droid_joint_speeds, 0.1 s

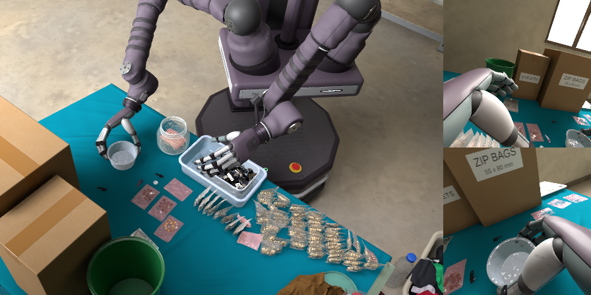R joints -32 -84 -104 124 7 -18 -48, 260 -586 40, 76 11 -64, 14 -99 0, 82, tips 15 -5 140, 21 93 141, 4 92 141, -13 88 136, -28 91 121. L joints -45 63 2 117 -20 -54 45, 406 -340 203, -24 -79 -56, -86 45 -26, 114, tips 15 24 137, 21 -109 141, 4 -109 140, -13 -110 136, -28 -111 118. Torso joints 268. Camera 1230 -525 1210, -63 17 -76, 16 98 9

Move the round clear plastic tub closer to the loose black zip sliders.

[-0.02, 0.02, -0.02, 0.01, -0.07, -0.02, 0.09, 0.41, 0.000, 0.000, 0.000, 0.000, 0.000, 0.000, 0.000, 0.000, 0.000, 0.000, 0.000, 0.000, 0.000, 0.000, 0.000, 0.13, 0.12, 0.22, -0.41, -0.78, 0.87, 0.54, 0.00, 0.000, 0.000, 0.000, 0.000, 0.000, 0.000, 0.000, 0.000, 0.000, 0.000, 0.000, 0.000, 0.000, 0.000, 0.000, 0.000]
